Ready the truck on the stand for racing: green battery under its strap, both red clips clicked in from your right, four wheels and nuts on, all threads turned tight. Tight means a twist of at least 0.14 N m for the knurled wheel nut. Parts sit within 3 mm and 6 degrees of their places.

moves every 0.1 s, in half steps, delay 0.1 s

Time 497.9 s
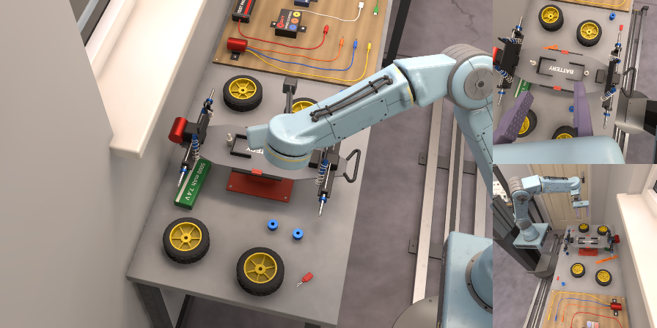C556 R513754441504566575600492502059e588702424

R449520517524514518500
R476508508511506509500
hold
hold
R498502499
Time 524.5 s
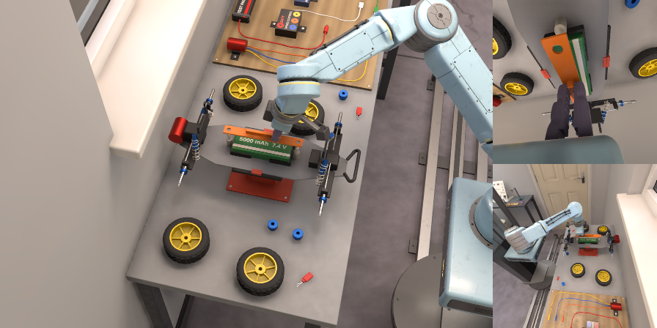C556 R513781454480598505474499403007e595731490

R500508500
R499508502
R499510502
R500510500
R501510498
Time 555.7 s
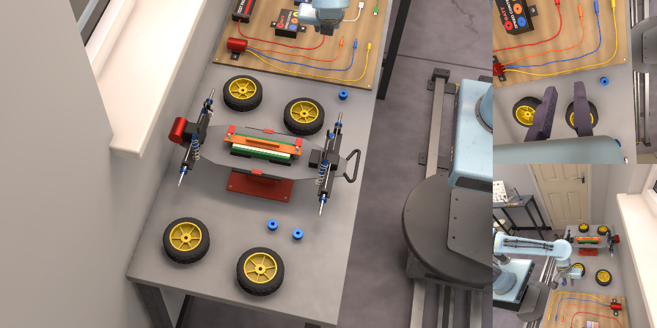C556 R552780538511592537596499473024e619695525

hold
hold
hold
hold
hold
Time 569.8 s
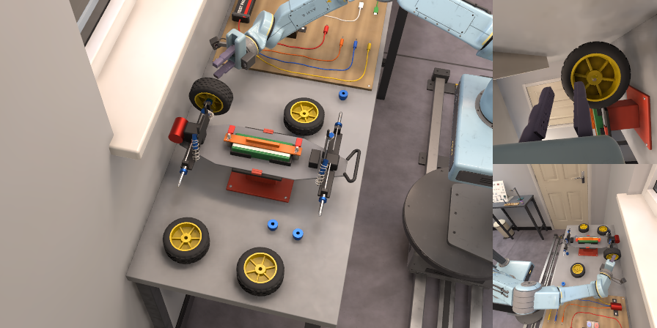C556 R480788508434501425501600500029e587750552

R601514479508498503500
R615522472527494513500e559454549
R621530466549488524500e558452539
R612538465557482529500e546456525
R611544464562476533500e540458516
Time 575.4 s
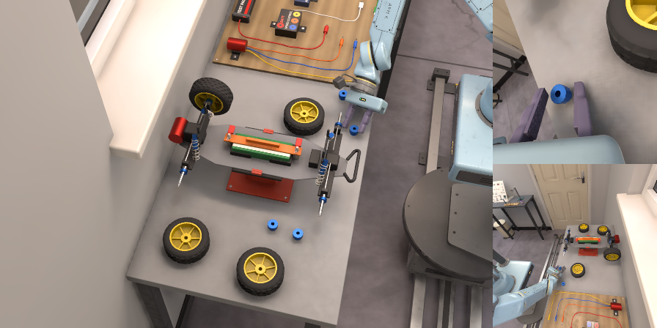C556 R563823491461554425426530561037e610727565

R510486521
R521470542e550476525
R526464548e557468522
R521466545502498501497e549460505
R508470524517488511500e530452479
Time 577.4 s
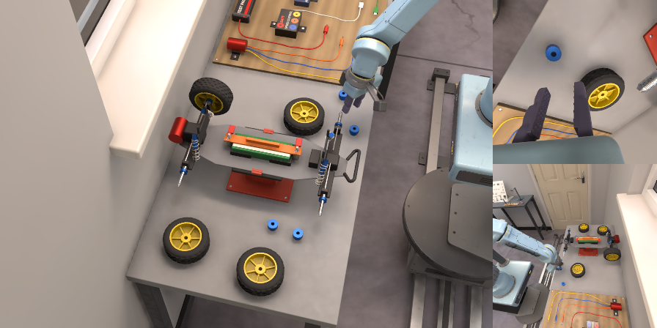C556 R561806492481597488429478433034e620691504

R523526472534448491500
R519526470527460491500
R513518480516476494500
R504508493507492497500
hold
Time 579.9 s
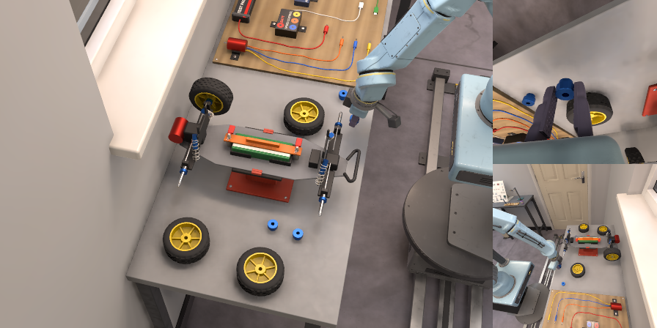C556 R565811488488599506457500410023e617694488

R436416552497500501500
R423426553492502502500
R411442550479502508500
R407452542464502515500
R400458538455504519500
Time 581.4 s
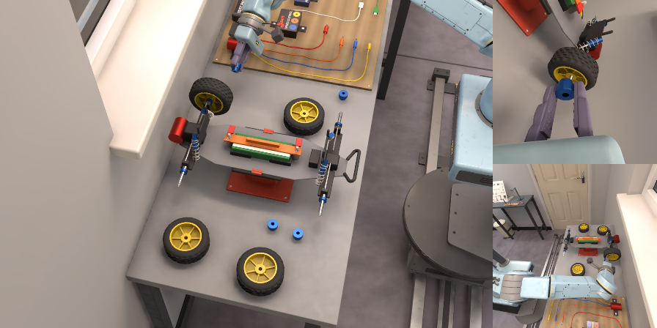C556 R488782510460536416469408475023e588737544

R449534494460498507500
R465538492466498505500
R477542492472498503500
R487532494482498503500
hold
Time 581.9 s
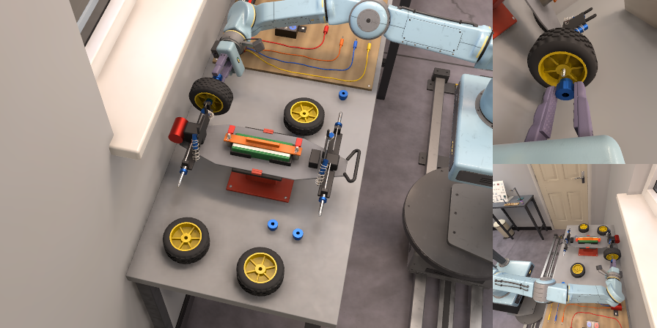C556 R478791509461505408474404505023e577772540

R501502498
R501502498500500500500
hold
hold
R499500497
R499500494
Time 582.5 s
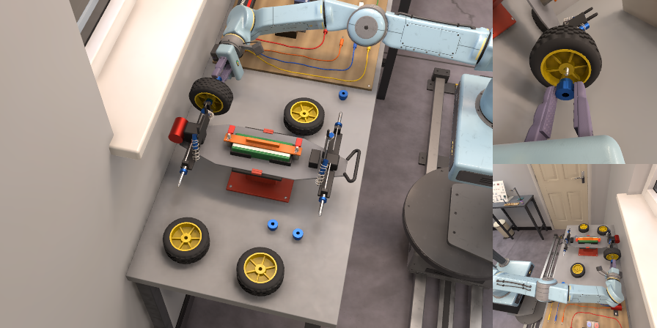C556 R478792509461504408474404507023e576776538

R498500492
R496500491
R496500491
R498502492
R498500492
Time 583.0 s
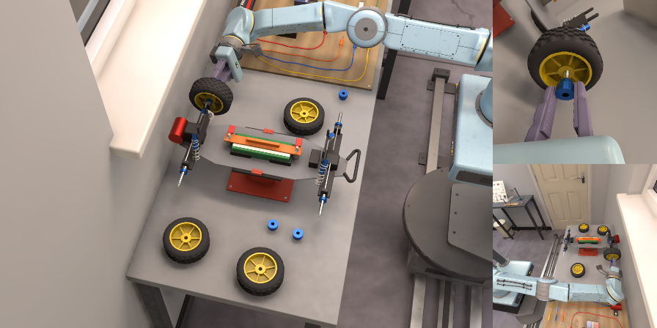C556 R477792507461504408474404507023e576776537

R498500492
R498500492
R498500492
R496500491
R496500491
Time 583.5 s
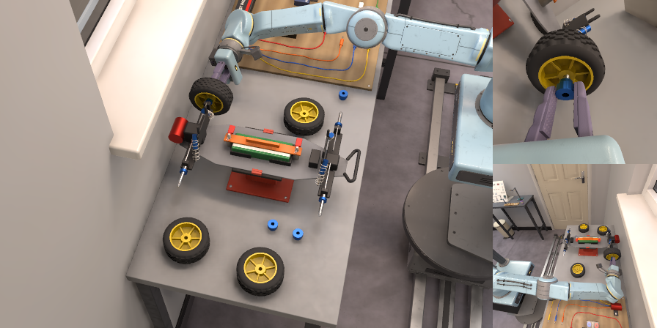C556 R477792505461504408474404507023e576776536

R498500489
R498500489
hold
hold
R497502498484502469490
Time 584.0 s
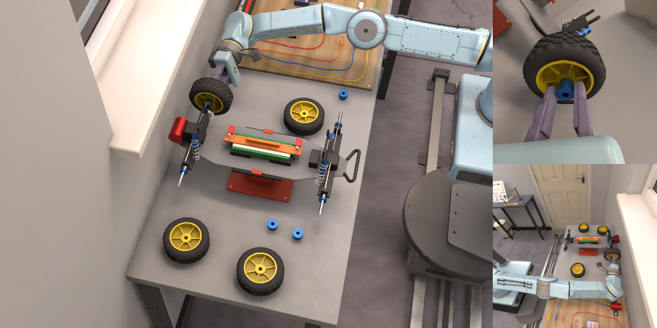C556 R476792503461504408474404507023e575776535

R493504500468504435500
R493506500462506421500
R493508500461506423500
R494510501460506422500
R496510502461508430510
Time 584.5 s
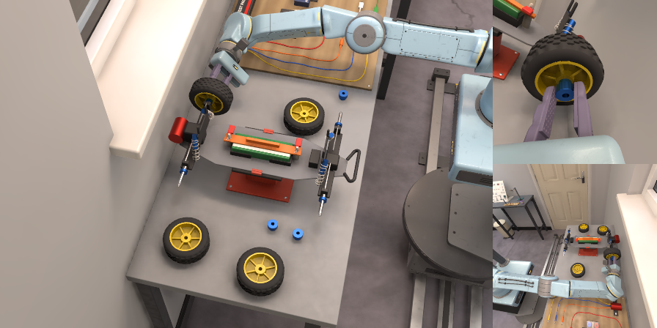C556 R475792504459502409427439531024e574779533

R496506502477506462509
R496500502497504501500
R500496500518502542500
R506490499534498574500
R507488497541496588500
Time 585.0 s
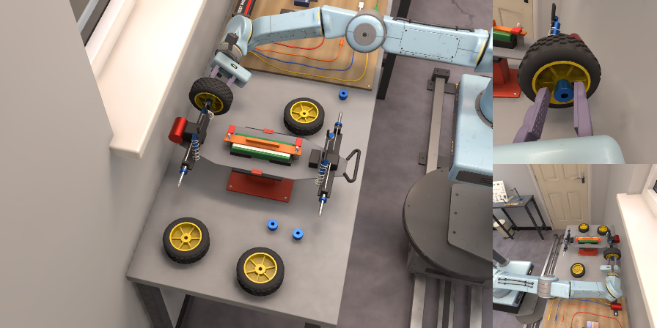C556 R474792504457500410427442536033e575776535

R508492495542494591500
R510494495542494591500
R513496494538494589500
R512498496537492590500
R512502496536492589500
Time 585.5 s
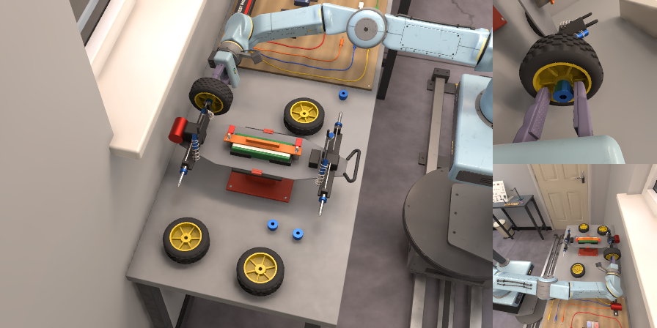C556 R477791502461500408489401505033e576776536

R510504495534494588500
R513504499532494591500
R511510498532494591500
R508512495532496594500
R507510497531498596483
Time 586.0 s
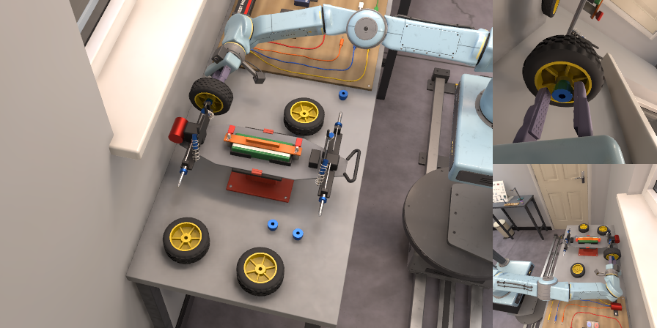C556 R480792502468500405567430477033e576778536

R503510499525500573500
R496508502514502542500
R496498502499502494500
R497492501482504443500
R496488502469504414500
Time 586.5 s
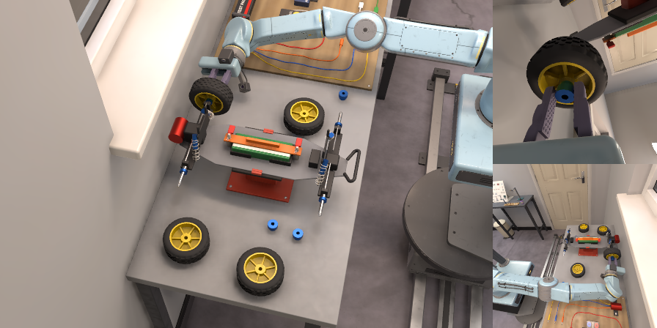C556 R480794501468500405592474469024e576780536

R493488503466504405500
R491490504466504405490
R491494504466504409500
R490496505466506409500
R490498505464506408500
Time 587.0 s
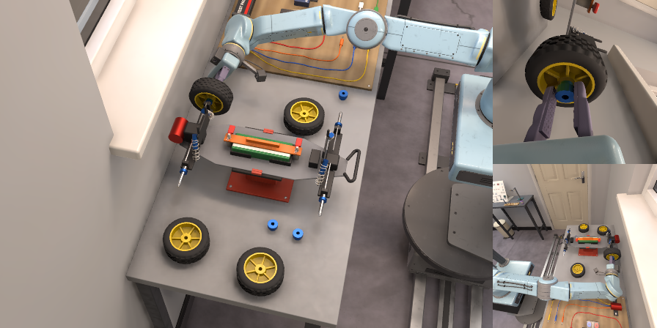C556 R479792502465500406539409486024e575778536

R490500505464506408500
R490502505462506407500
R490506505461506409500
R490508505458506409500
R492510505455506407500
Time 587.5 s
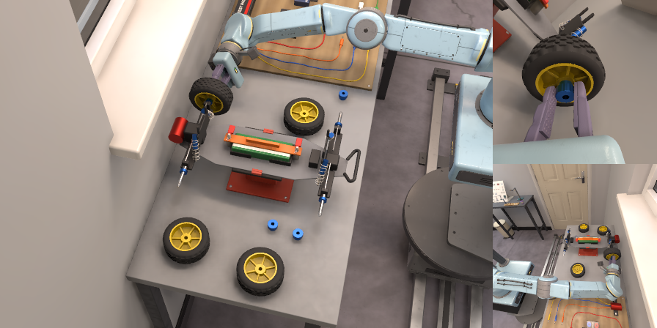C556 R476792503460501408449417521024e575777534

R492512505455506407500
R495510504468506432510
R495506504486506474508
R498500503509504523500
R500494500530500562500
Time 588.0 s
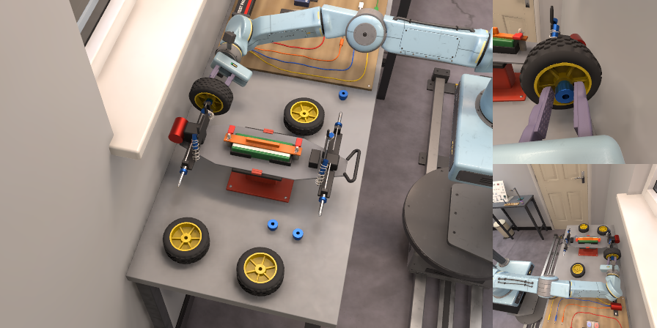C556 R474793504457500410417462540033e575777534

R505488496540496582500
R508492495542494591500
R510492495541494592500
R512496496539492591500
R512496496538492589500
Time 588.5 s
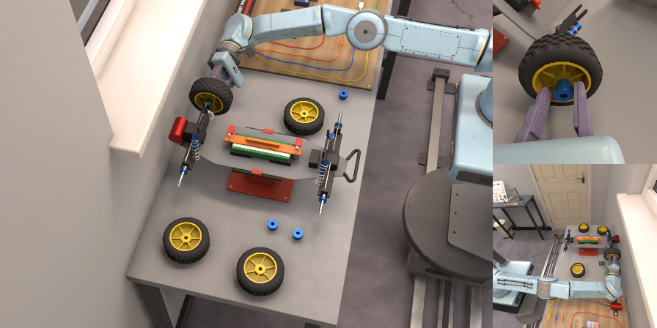C556 R476791503460500409465407515033e575776535

R510502495535494586500e505504510
R512500496534494588500
R513506499533494590500
R510508495533494593500
R509510496532494594500
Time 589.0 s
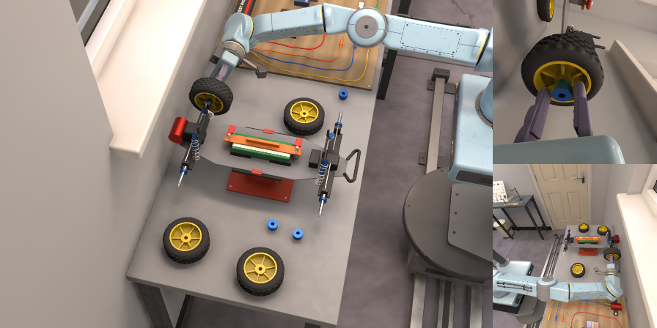C556 R479791502466500406546413483033e576778537

R508512498532496594500
R506512499529498585484
R500508500519502560500
R494506501509504530500
R497502501502502511500
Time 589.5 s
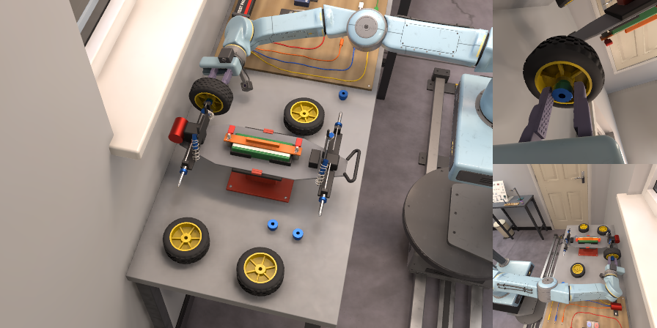C556 R480794501468500405592477469026e576780537

hold
hold
R501498498501500498500
R501498498501500498490
hold
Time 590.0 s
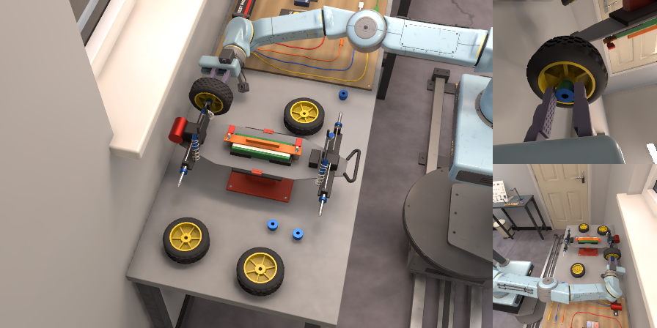C556 R480794501468500405593482468024e576781537

hold
R497494501487502461500
R494490501473502423500
R492490502468504409500
R489490502467504407500
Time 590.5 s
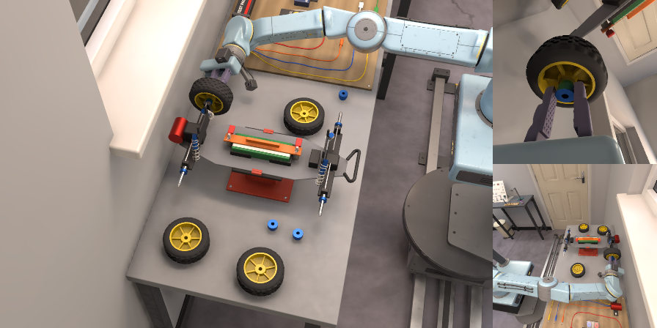C556 R480793502467500405580446473024e576780536

R489492502468504409500
R486494503467506407500
R486496503466508409500
R485498505464508411500
R485500505463506410500
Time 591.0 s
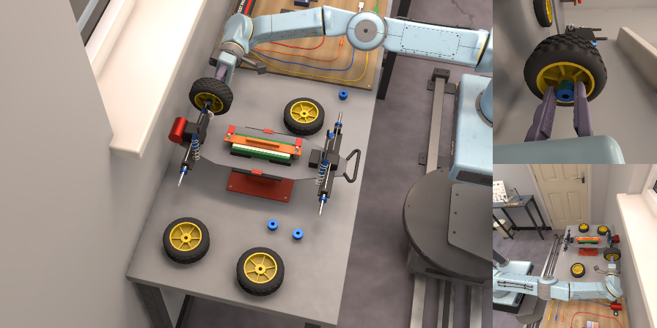C556 R477791502463501407501400499024e575778535

R487504506461506409500
R487506506458508407500
R488508504457508408500
R490510505456506405500
R491512504457506411510
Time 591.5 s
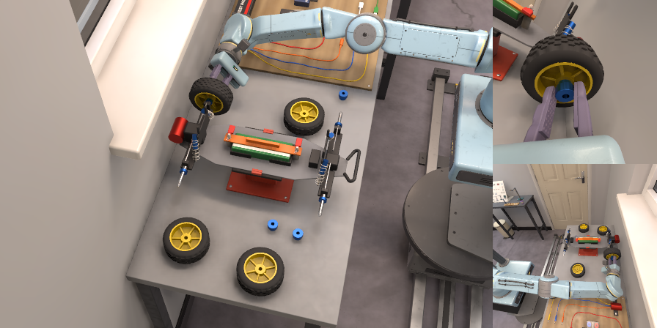C556 R475792503459501409432432529024e575779534

R492508505472506444509
R492502505493506488500
R496494502515502536500
R504488498531498570500
R506492494541496588500
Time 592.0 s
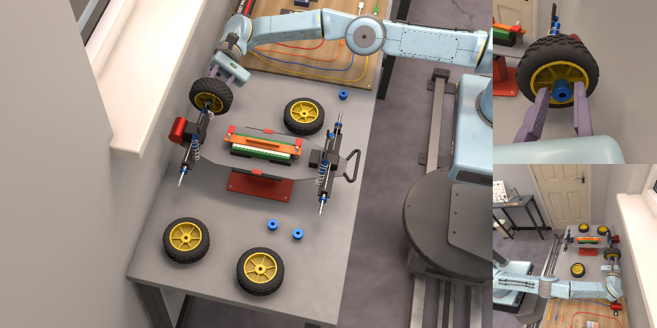C556 R474792504457500410429438534033e575779534

R509490496543494592500
R510494495542494591500
R512494493537494590500
R513498494537494588500
R512502496536494589500
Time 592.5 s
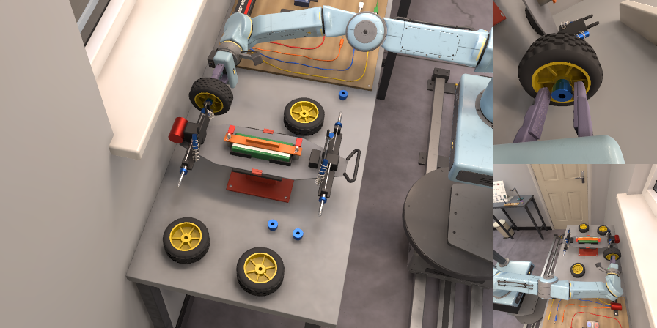C556 R476791502462500407495400503033e575778534

R511502498534492588500
R509508496534494588500
R509508496531494589500
R510508499532494591500
R508514495531496593500
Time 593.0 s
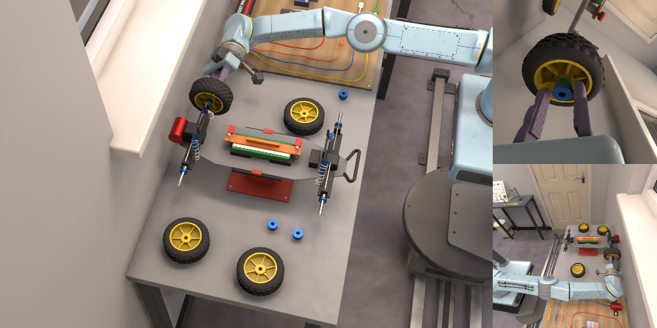C556 R479792501469500405576440475033e575781534

R504510500527500581483
R498508503518502554500
R494502501504504512500
R494498498485504457500
R493494500472502418500
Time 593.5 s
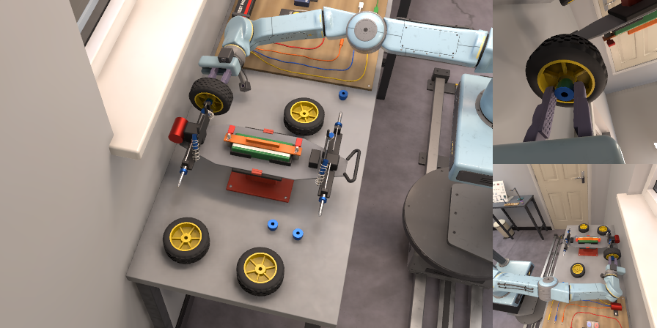C556 R480794502468500405591473469024e576781536

R491494499468502406500
R490494501468504406500
R490496501468506406490
R487498501465506409500
R487498501465506406500
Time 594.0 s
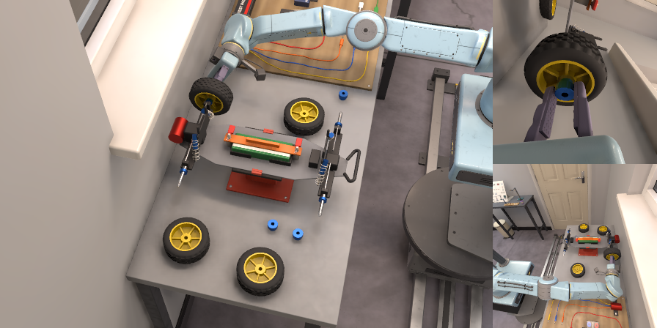C556 R478792502464500407536408486024e575779535

R489500502464506408500
R489502502463506410500
R489504502459506408500
R489506502457506408500
R491508504455506407500
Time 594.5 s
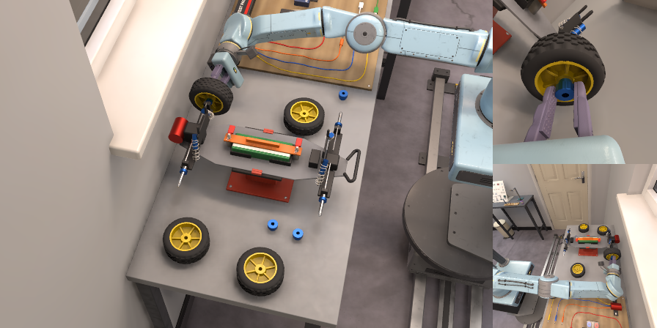C556 R475792503460502408453414519024e575778534

R493508503456506410500
R493508503461506423510
R493504503480506461508
R495498504502504508500
R499492502523500553500e502502508
